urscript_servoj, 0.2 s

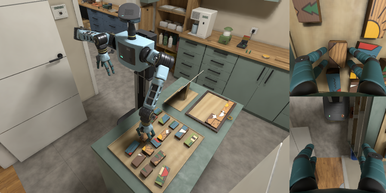R joints 111 13 -82 101 113 -98 1, 348 29 1169, 0 0 -100, 0 100 0, 112, tips 19 -66 131, 19 66 131, -19 66 131, -19 -66 131. L joints -45 133 -9 90 -39 39 83, 422 497 899, -1 0 -100, -6 100 0, 52, tips 19 35 131, 19 -34 131, -19 -35 131, -19 34 131. Torso joints 747. Base. Camera 890 900 1787, -56 -50 -66, -68 73 2
servoj([1.9421, 0.2356, -1.4338, 1.7687, 1.9718, -1.7093, 0.0160]) # right
rq_move(0) # right
set_thumb([0.019, -0.066, 0.131]) # right
set_index([0.019, 0.066, 0.131]) # right
set_middle([-0.019, 0.066, 0.131]) # right
set_ring([-0.019, -0.066, 0.131]) # right
servoj([-0.7873, 2.3193, -0.1629, 1.5644, -0.6825, 0.6800, 1.4437]) # left
rq_move(136) # left
set_thumb([0.019, 0.035, 0.131]) # left
set_index([0.019, -0.034, 0.131]) # left
set_middle([-0.019, -0.035, 0.131]) # left
set_ring([-0.019, 0.034, 0.131]) # left
set_torso([0.747])
set_base([0.000, 0.000, 0.0000])

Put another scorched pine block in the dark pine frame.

servoj([1.9421, 0.2370, -1.4334, 1.7707, 1.9724, -1.7094, 0.0166]) # right
servoj([-0.7947, 2.3174, -0.1627, 1.5678, -0.6856, 0.6646, 1.4465]) # left
rq_move(135) # left
